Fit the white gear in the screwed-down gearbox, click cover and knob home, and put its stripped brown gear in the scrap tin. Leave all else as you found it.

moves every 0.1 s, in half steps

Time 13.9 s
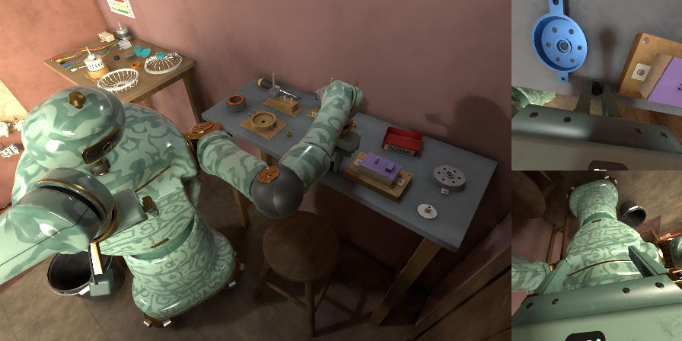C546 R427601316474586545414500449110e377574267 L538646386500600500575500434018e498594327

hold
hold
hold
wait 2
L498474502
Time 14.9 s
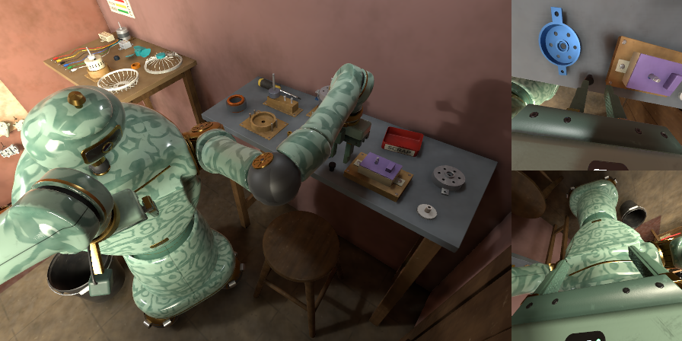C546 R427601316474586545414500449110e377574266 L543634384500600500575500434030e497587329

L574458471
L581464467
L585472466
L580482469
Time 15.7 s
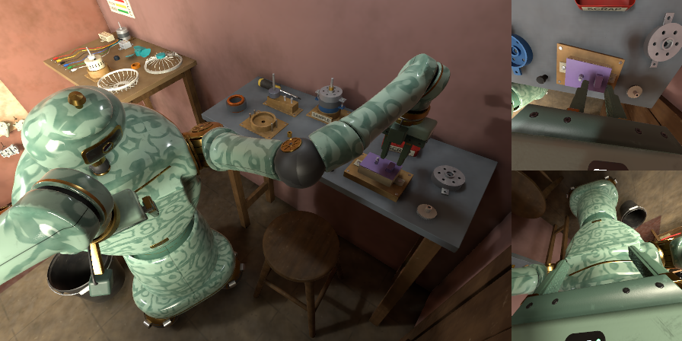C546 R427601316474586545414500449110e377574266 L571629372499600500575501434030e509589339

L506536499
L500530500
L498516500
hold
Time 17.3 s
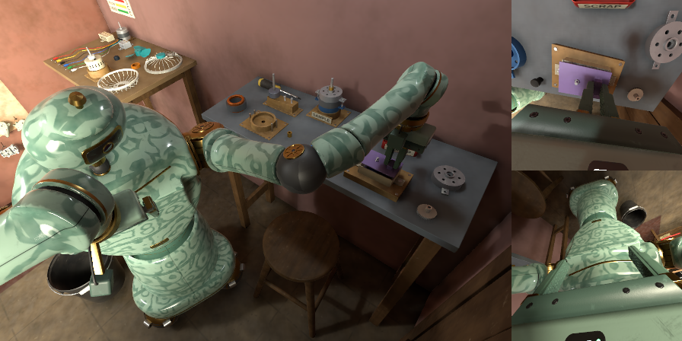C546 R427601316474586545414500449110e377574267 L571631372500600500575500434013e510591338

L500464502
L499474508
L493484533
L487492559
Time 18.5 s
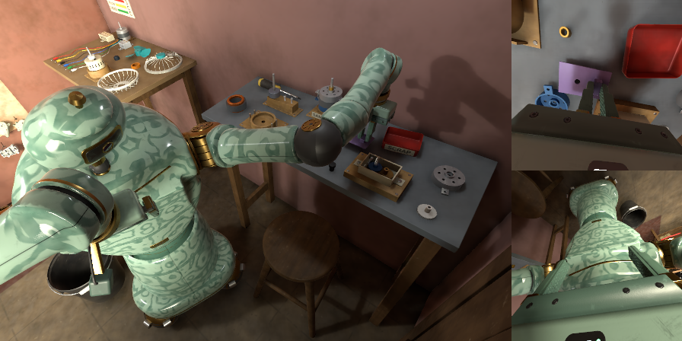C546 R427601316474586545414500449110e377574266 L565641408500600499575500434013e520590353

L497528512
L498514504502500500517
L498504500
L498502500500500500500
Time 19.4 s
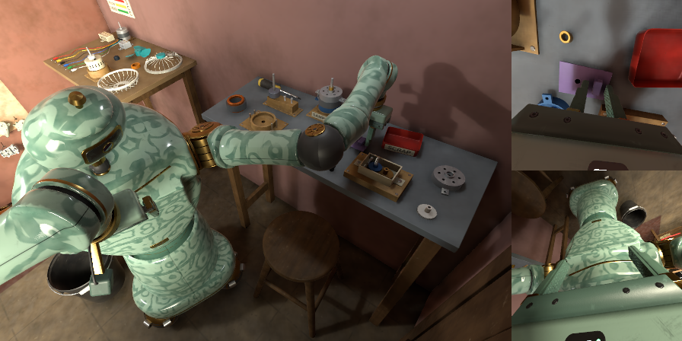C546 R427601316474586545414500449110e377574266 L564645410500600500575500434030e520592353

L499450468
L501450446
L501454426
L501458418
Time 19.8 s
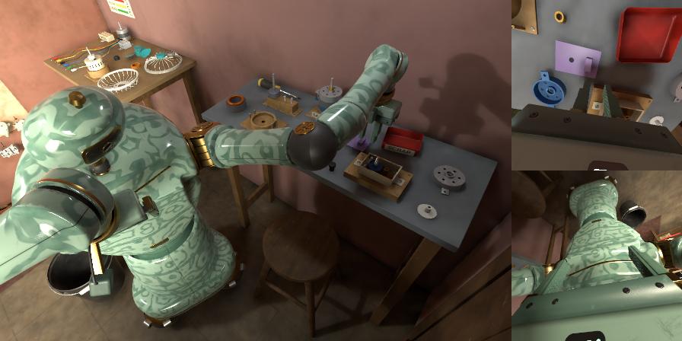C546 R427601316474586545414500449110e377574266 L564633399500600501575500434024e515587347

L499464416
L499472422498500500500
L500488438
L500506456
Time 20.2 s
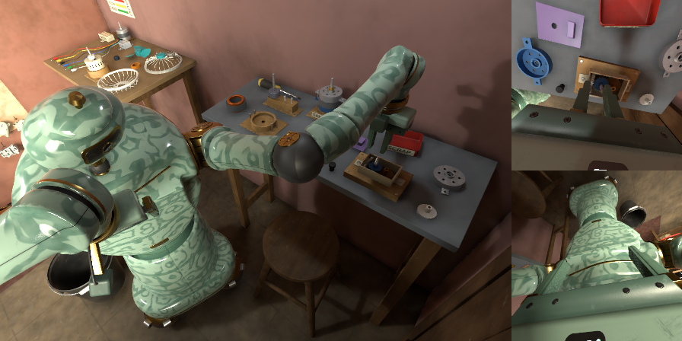C546 R427601316474586545414500449110e377574267 L564628382500600500575500434024e508586339

L500526474
L499538488
L500530496
L500516500
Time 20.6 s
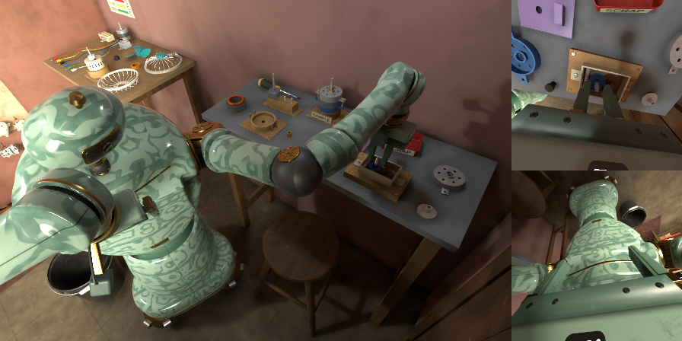C546 R427601316474586545414500449110e377574266 L564635378500600500575500434024e508592336

L500506502
hold
hold
L498498500500500500476
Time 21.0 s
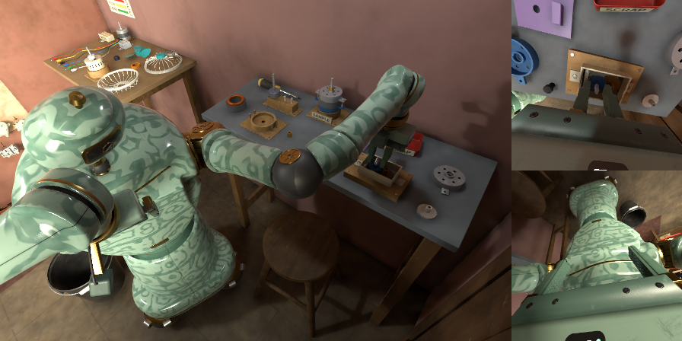C546 R427601316474586545414500449110e377574266 L564636378500600500575500434024e508592336

hold
hold
hold
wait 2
L500478502
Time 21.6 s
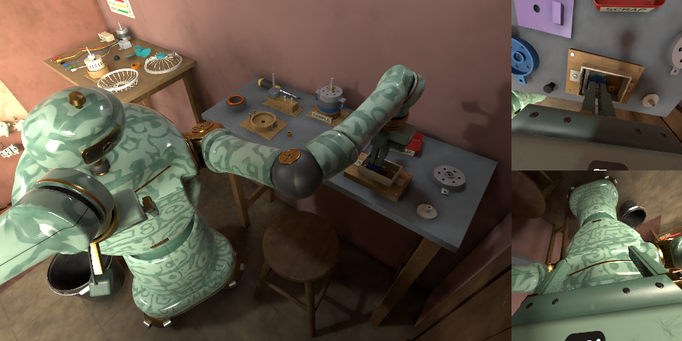C546 R427601316474586545414500449110e377574266 L564635378500600500575500434007e508592336

L500458502
L500452502
L506458503
L531470507
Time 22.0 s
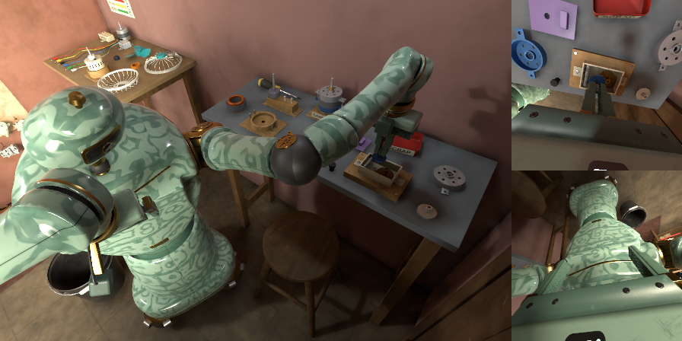C546 R427601316474586545414500449110e377574266 L566626378500600500575500434007e507586339

L557484513
L578504515
L584522515
L575544513
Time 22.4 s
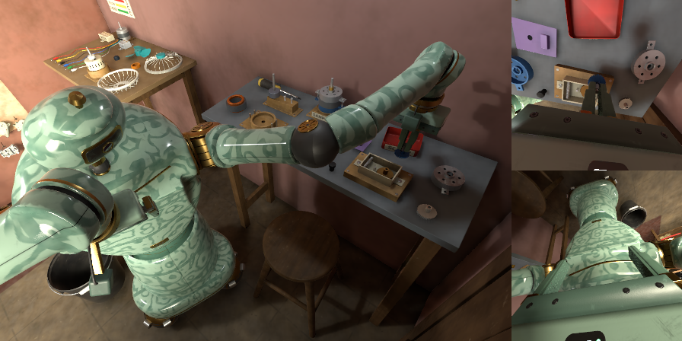C546 R427601316474586545414500449110e377574266 L582628381499600500575501434007e518588351

L561560513
L543560508
L527552506
L512534503
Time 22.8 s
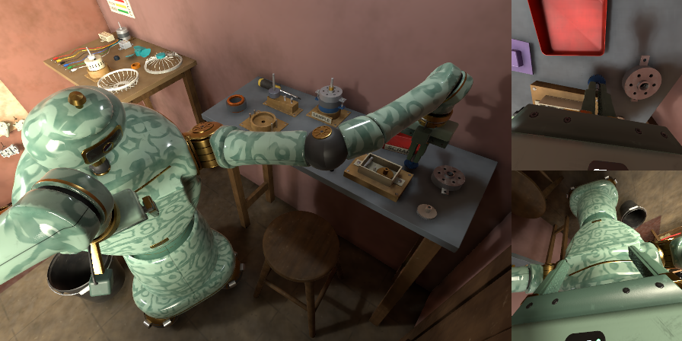C546 R427601316474586545414500449110e377574266 L590640382499600500575500434007e524598357

L502516500500500498515
L498506500
hold
L500498502
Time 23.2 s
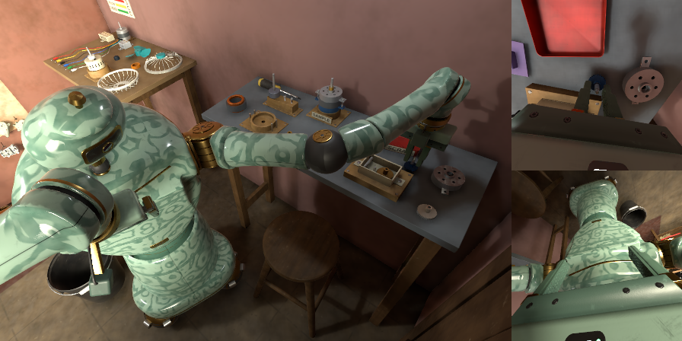C546 R427601316474586545414500449110e377574266 L590642382500600500575500434022e524600357

hold
hold
hold
L498480500
L498464500
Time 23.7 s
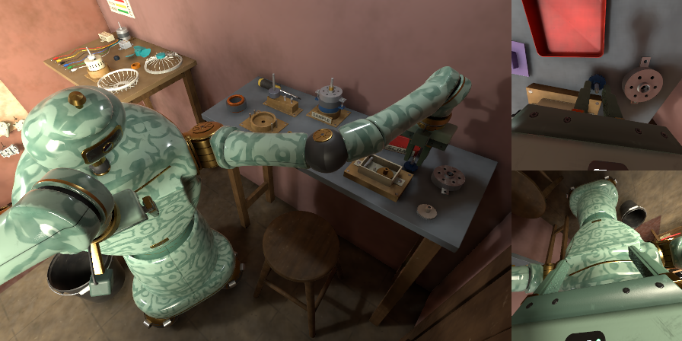C546 R427601316474586545414500449110e377574266 L591640382500600500575500434022e524599357

L494460501
L488466497
L467474487
L444480475
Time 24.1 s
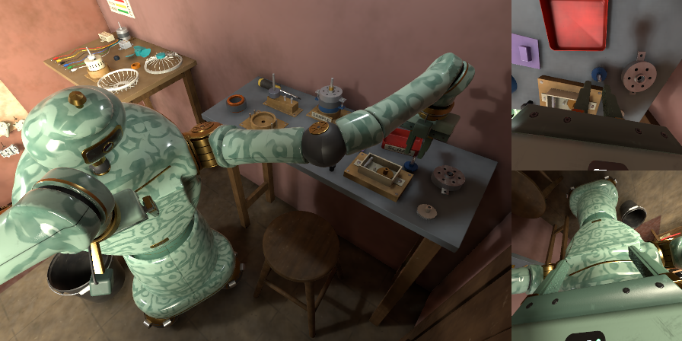C546 R427601316474586545414500449110e377574267 L587633381500600500575500434022e522594355

L427488468
L425494469
L438504475
L454516482
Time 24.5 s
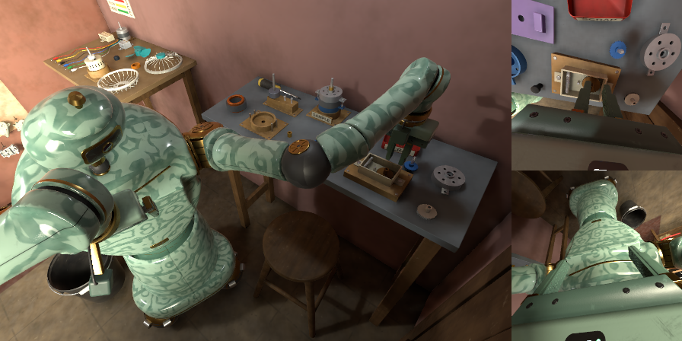C546 R427601316474586545414500449110e377574267 L574632375501600500575499434022e511592340

L475530490
L492538497
L498532500e502512496
L500518502e500506498
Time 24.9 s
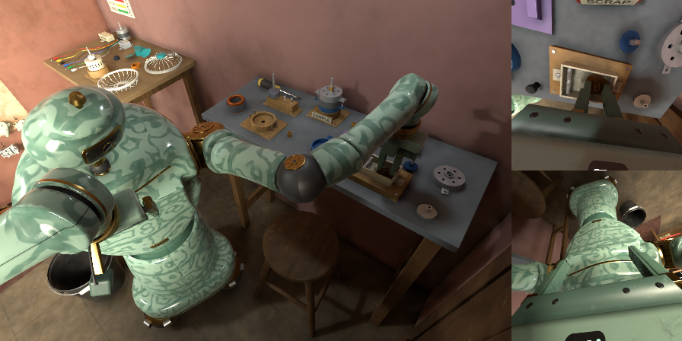C546 R427601316474586545414500449110e377574267 L570639373500600500575500434022e510596336

hold
hold
hold
L498498500500500500478
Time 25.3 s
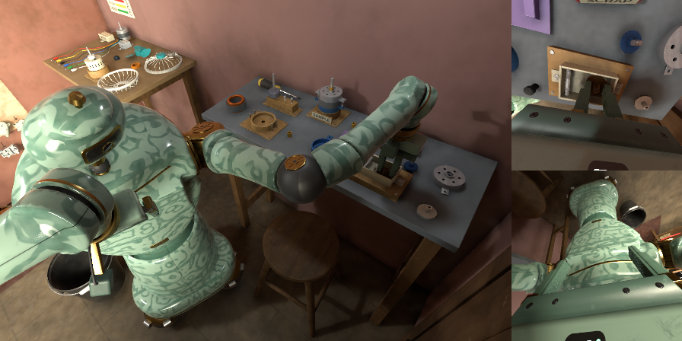C546 R427601316474586545414500449110e377574266 L570640373500600500575500434022e510596336

hold
hold
hold
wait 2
L498478502
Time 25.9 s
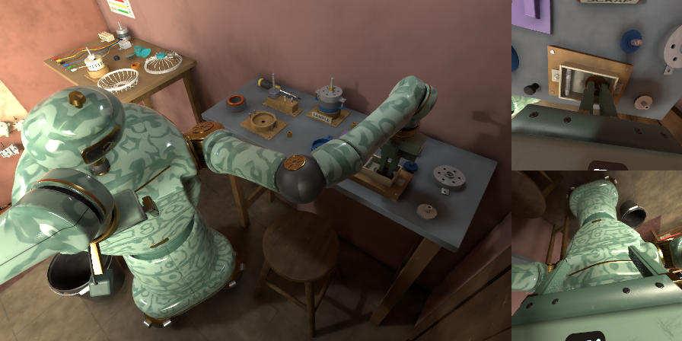C546 R427601316474586545414500449110e377574266 L570639373500600500575500434011e510596336

L498458502
L498454502
L501460508
L509472529
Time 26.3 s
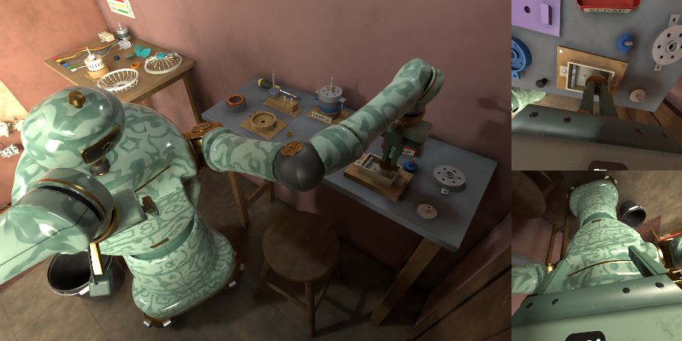C546 R427601316474586545414500449110e377574267 L570630375500600500575500434011e509590338

L517486553
L522502568
L524518572
L522540562
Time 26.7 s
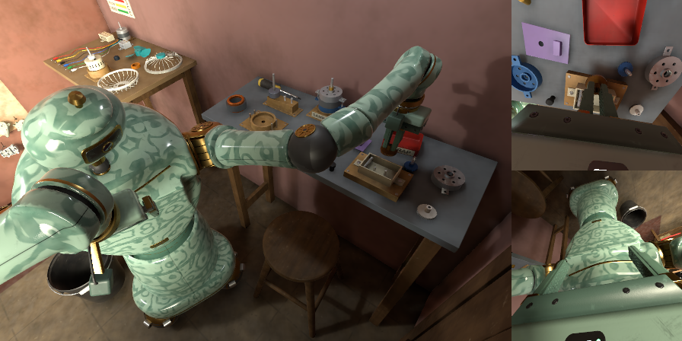C546 R427601316474586545414500449110e377574266 L575632389500600500575500434011e516589348

L516558547
L508560525
L503552508
L498534502
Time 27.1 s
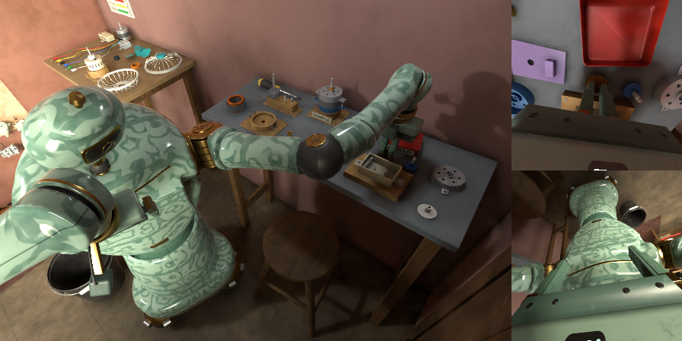C546 R427601316474586545414500449110e377574266 L577645393500600500575500434011e520597350

L498516500500500500511
L498504500
hold
hold
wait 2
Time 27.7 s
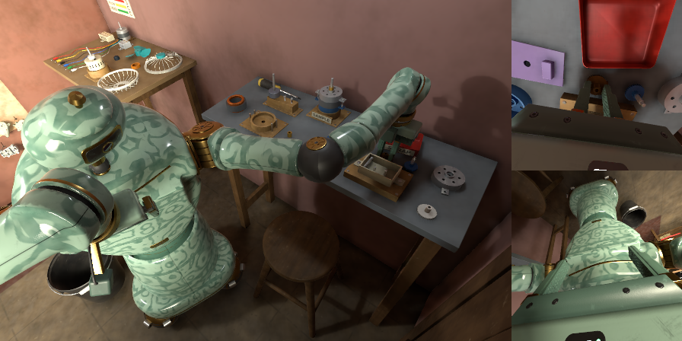C546 R427601316474586545414500449110e377574267 L577646393500600500575500434022e520598350

L500478500
L501456494500500500506
L505450471
L513454445
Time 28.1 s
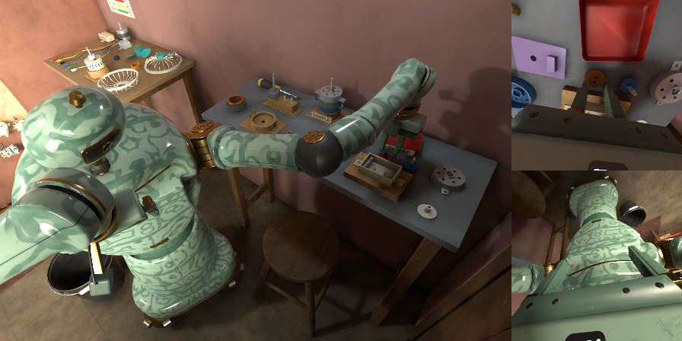C546 R427601316474586545414500449110e377574267 L577639391500600500575500434028e519594350

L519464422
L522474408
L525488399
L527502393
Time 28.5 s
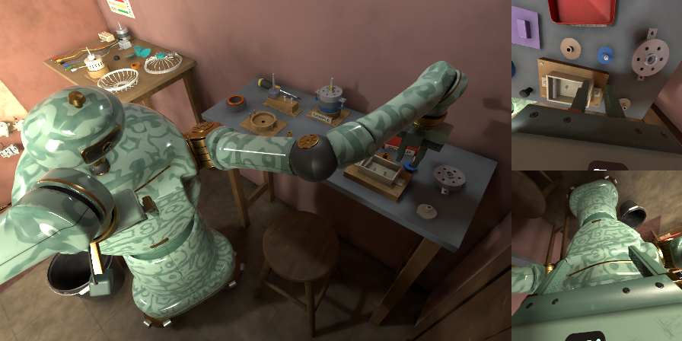C546 R427601316474586545414500449110e377574267 L582633371500600501575501434028e517594346

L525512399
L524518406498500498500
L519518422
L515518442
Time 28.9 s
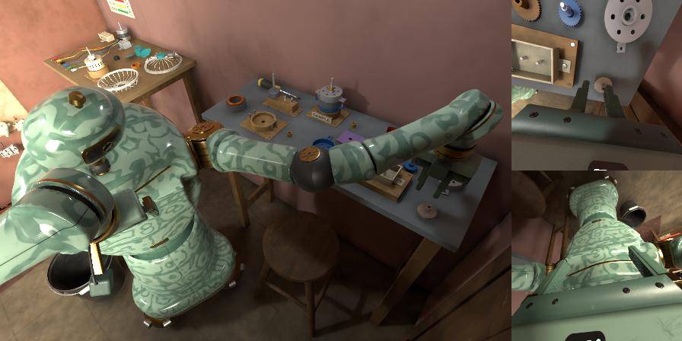C546 R427601316474586545414500449110e377574267 L587637351500600501575501434028e517599344

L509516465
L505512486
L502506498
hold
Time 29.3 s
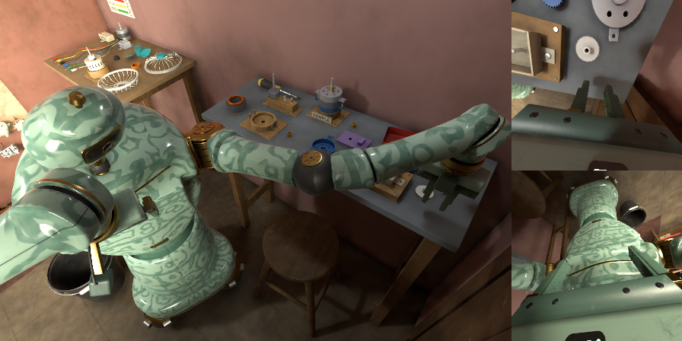C546 R427601316474586545414500449110e377574267 L588640346500600500575500434028e518602344

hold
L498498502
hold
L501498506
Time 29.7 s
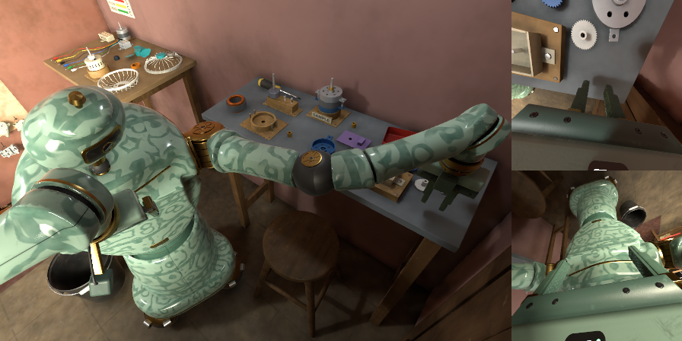C546 R427601316474586545414500449110e377574266 L588640346500600500575500434028e518602344

L506496526
L512492547
L516492565
L516492571
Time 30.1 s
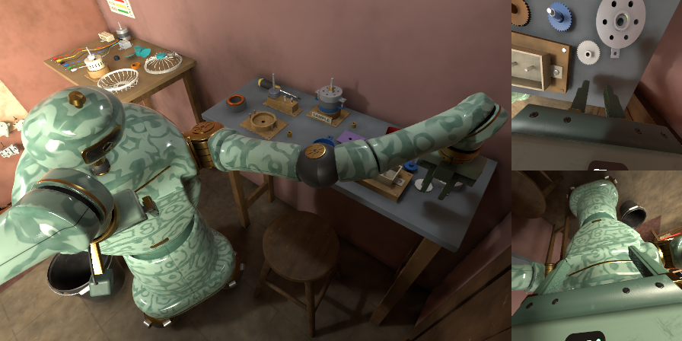C546 R427601316474586545414500449110e377574267 L590639355500600500575500434028e521600349

L516496565
L513500555
L507506534
L503508512
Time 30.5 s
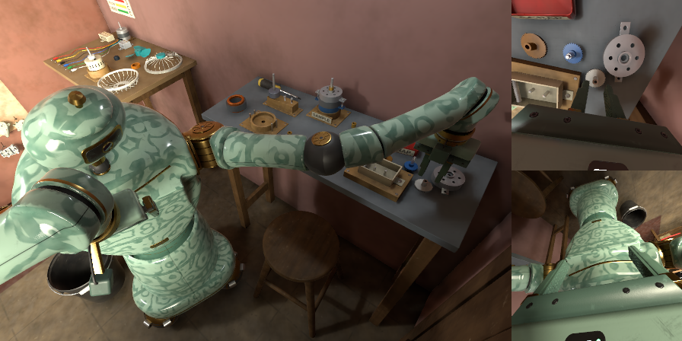C546 R427601316474586545414500449110e377574266 L593639366500600499575500434028e524600355

L500506502
hold
hold
hold
